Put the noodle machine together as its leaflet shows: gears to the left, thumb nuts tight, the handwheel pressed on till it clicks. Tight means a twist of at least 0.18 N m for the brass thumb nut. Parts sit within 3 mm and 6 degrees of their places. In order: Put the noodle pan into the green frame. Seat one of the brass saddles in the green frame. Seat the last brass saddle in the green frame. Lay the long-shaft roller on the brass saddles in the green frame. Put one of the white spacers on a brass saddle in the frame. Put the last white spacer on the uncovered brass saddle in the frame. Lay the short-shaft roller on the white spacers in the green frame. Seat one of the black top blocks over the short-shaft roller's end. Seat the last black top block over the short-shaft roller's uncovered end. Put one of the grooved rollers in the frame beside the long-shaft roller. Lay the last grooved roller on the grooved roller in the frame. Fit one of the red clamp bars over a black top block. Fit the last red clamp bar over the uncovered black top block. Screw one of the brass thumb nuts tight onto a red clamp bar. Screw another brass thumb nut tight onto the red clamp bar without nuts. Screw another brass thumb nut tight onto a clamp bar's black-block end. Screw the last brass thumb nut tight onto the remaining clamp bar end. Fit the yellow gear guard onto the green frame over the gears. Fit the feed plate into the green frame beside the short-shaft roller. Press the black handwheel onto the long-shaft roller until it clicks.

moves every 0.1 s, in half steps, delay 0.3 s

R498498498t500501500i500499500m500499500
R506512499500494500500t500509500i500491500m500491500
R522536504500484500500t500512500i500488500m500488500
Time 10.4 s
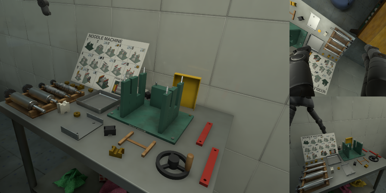C524 R397499413500600500400500504152t500408677i515590678m485590678e489389357

R539564510498474502500t500511499i500489499m500489499
R553586512498466502500t500508499i500490499m500490499e538546514
R556598513498462502500t500507500i500489500m500489500e538548514
R558600514500460502500t500506500i500488500m500488500e540552514
R558600514499460504500t500506500i500488500m500488500e540556514
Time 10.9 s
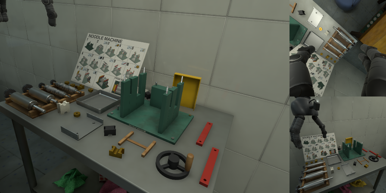C524 R404509415499600499401499489133t500421677i515577678m485577678e493393358

R561600512499460504500t500507500i500488500m500488500e538556514
R560600514499460504500t500508500i500488500m500488500e534556513
R560602514500460502500t500508500i500488500m500488500e530558514
R562602514500460502500t500509500i500488500m500488500e528558514
R560600516501458504500t500509500i500488500m500488500e526556513
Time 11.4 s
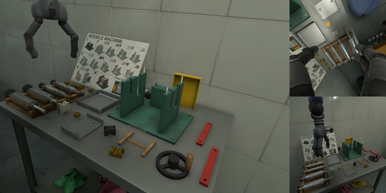C524 R420538420497600496412496453105t500431677i515559678m485559678e502407362

R558598514501460504500t500510500i500488500m500488500e536576513
R555592513501464504500t500510500i500488500m500488500e551604510
R547576509501470504500t500510500i500488500m500488500e552608504
R533554507502478502500t500512500i500488500m500488500e540590502
R518528504502488500500t500512500i500488500m500488500e522558502
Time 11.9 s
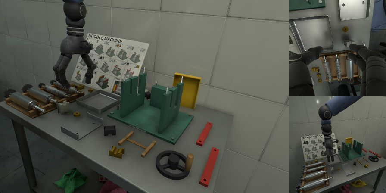C524 R437566424496600493437492423073t500445677i515541678m485541678e510423366

R504508501t500512500i500488500m500488500
Rt500512500i500489500m500489500
Rt500512500i500495500m500495500
Rt500513500i500496500m500496500
R498498498t500512500
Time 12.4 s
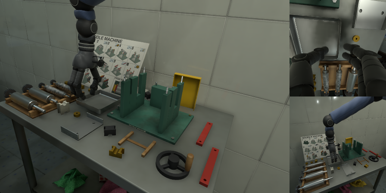C524 R444577426495600493448491415041t500461677i515525678m485525678e519441366

Rt500504499i500495499m500495499
R497496495t500512495i500488496m500488496
Rt500505499i500497499m500497499
R496494497t500512496i500494497m500494497
Rt500497502i500507502m500507502
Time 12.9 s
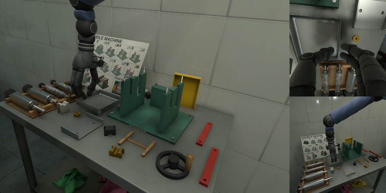C524 R444577426495600493448492415015t500478676i515516678m485516678e519441366

Rt500496502i500506502m500506502
hold
R498498498
Rt500499501
Re495498505
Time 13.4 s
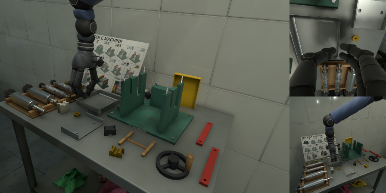C524 R444576426495600493448492415011t500483676i515516677m485516677e519441366

R498498500e495496507
Re496498507
R498500498e496498507
Re496496507
Re496494507
Re496492509
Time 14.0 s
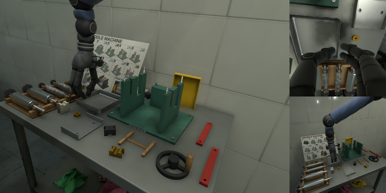C524 R443576426495600493448491415013t500481677i515517678m485517678e519439367

Re496492509
Re496492509
Re494492509
Re494492509
Re494492509
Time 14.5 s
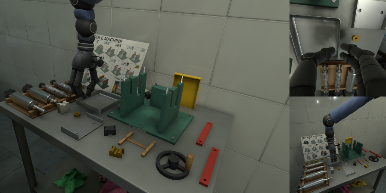C524 R444576426495600493448491415013t500481677i515517678m485517678e518436368

Re494490509
Re494492509
R498498498e494490509
Re492488511
Re492490509
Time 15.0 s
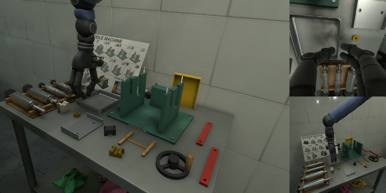C524 R444577426495600493448491415013t500481677i515517678m485517678e516432371

Re495492507
Re495492507
Re492488509
Re488488510
Re490490508
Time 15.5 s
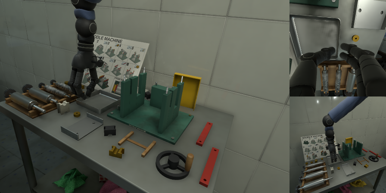C524 R444577426496600493448491415013t500481677i515517678m485517678e514428373

Re490490508
Re490488508
Re491490506
R498494498
Re493496505
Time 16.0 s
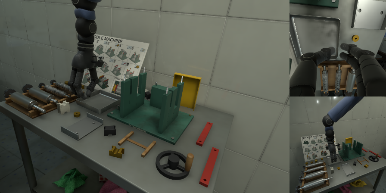C524 R444577426496600492448491415013t500481677i515517678m485517678e512423375

Re493494505
Re491492506
hold
Re495500503
Re495500503
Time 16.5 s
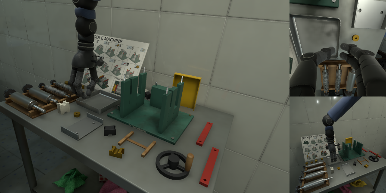C524 R444576426495600493448492415013t500481677i515517678m485517678e510420376

hold
hold
hold
hold
hold
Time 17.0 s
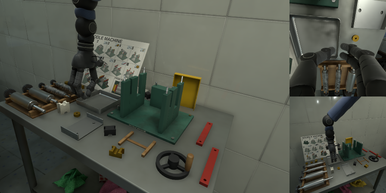C524 R444577426496600493448492415013t500481677i515517678m485517678e509418377

R495518497e498532500
R491540496e496562499
R493548495498500500500e495558497
R495538493
R497518495
hold
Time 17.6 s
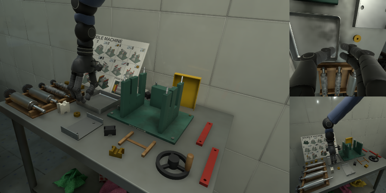C524 R443583425496600492448491415013t500481677i515517678m485517678e509424376

hold
R498496498
Rt500505500i500496500m500496500
hold
Rt500506500i500495500m500495500
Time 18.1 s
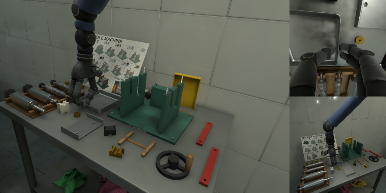C524 R442587425496600492448491415013t500481677i515517678m485517678e508429376

Rt500506500i500495500m500495500
Rt500505500i500495500m500495500
Rt500501500i500495500m500495500
Rt500506497i500496498m500496498
Rt500518491i500487494m500488494
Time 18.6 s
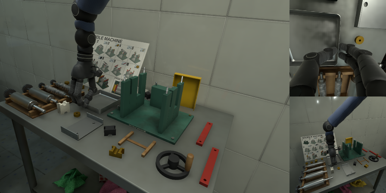C524 R442587425496600492448491415001t500488677i515512678m485512678e508429377

Rt500529483i500480489m500480489
Rt500530482i500478489m500478489
Ri500477488
Rm500478489
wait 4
R498496500
R498494500
hold
hold
hold
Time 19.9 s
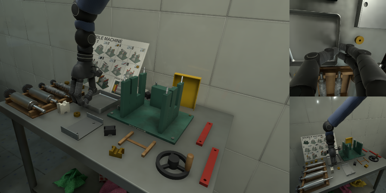C524 R442587425496600492448491415000t500491676i515510677m485510677e508429377

R500470500
R502442502
R501424504
R500422502
R499414504e511446496
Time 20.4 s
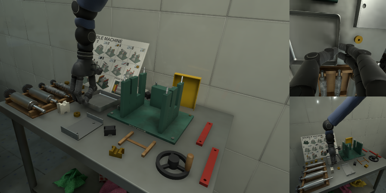C524 R443583425495600492448491415000t500491676i515509677m485509677e509428376

R500406500
R498390500
R498376498
R507372493500500498500e520426480
R519374487503500496500e528422471
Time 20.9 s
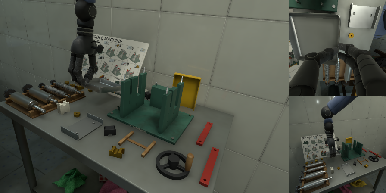C524 R443560426495600492448491415000t500490676i515509677m485509677e514414374

R548394473505500495500
R578424456507500493500
R600462447510500492500
R607490442512500492500e581496418
R610508440512500490500e580504414
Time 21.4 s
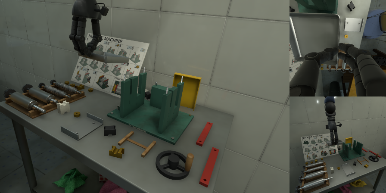C524 R452530422497600496448495415000t500490676i515509677m485509677e525394364

R607510442514500491500e575510411
R608512440512500490500e579518400
R603510443512500490500e573526398
R587514450512500492500e564544405
R564514464509500494500e553558417
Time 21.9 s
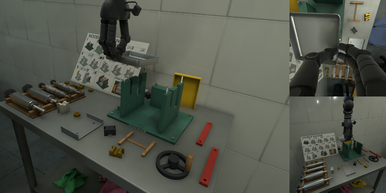C524 R482529407504600508448509415000t500490676i515509677m485509677e548392340

R535524478e529562455
R510534492e508538489
R498524500e499520504
Re503510496
R496494497502500498500
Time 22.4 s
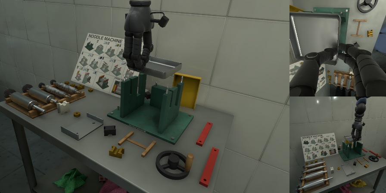C524 R500535398508599514449517416000t500490676i515509677m485509677e563404318

hold
hold
R498522498
R498554500
R498576500e489528524
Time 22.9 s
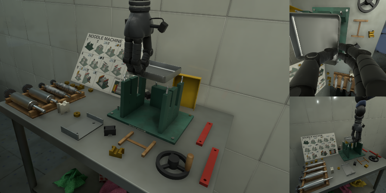C524 R500538398509599515449517416000t500490676i515509677m485509677e563406318

R498584500500500498500
R500588498
R498590498
R499588496e485542524
R499584496500500500500e483544525
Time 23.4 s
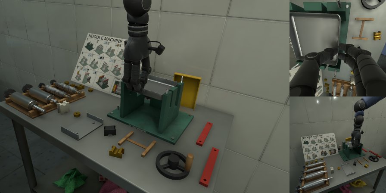C524 R500556398510599514449517416000t500490676i515509677m485509677e560412324

R498568498e487550514
R498548498e496550497
R498522498e504532489
hold
hold
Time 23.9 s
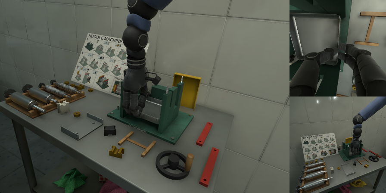C524 R501579398510599512449516416000t500490676i515509677m485509677e556424331

hold
R498496498502498498500
R499494496
R499494494502496498500
R499498496
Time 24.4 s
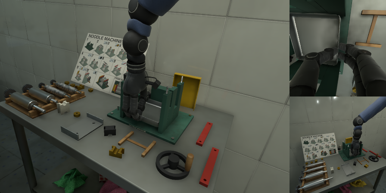C524 R501581398509599513449516416000t500490676i515509677m485509677e556428330

R498502498
R498506498500500498500
R498506498
R498506498
R498506498
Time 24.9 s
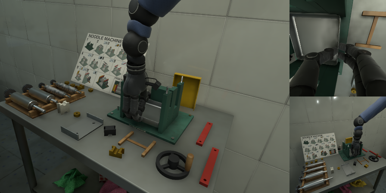C524 R501582398510599514451517415000t500490676i515509677m485509677e557428329

hold
hold
R498496498
hold
hold
hold
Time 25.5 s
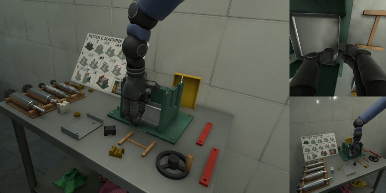C524 R501584398510599514451517415000t500490676i515509677m485509677e556429330

hold
hold
R498496498500500500500t500517491i500488495m500488495
Rt500502500i500499500m500499500
Rt500499500i500501500m500501500
Rt500498500i500503500m500503500
Rt500497499i500503500m500503500
Rt500494499i500506500m500506500
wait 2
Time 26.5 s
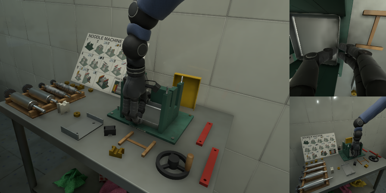C524 R501584397510599514451517415002t500487677i515512677m485512677e556429329

hold
Rm500501501
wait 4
R495470495t500492501i500508501m500508500
R492446490t500490501i500510501m500510500
R491446482498498500500t500492500i500509500m500508500
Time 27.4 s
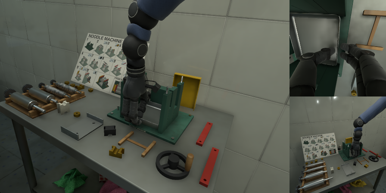C524 R501584397510599514451517415014t500481676i515517678m485518678e556429330

R490460469496496499500
R480482449493492503500
R474500427491486504500e513498478
R468508406489482504500e513502476
R462508395489480506500e516506469
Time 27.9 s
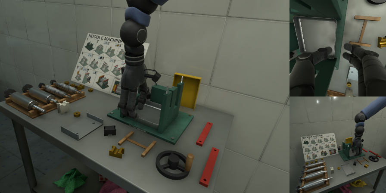C524 R499573392509599513453516413032t500472677i515527678m485527678e559425325

R460508392488480508500e521520455
R467508400488482508500e517528454
R475506422491486506500e511520467
R482504447493490505500e506510481
R489500473
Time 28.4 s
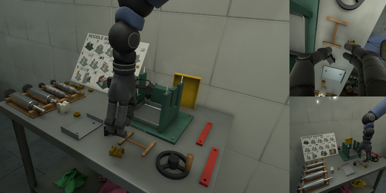C524 R490576366503600504468505405033t500472676i515527678m485527678e563427317

hold
hold
hold
R500522500496498499500
R502548502494496501500
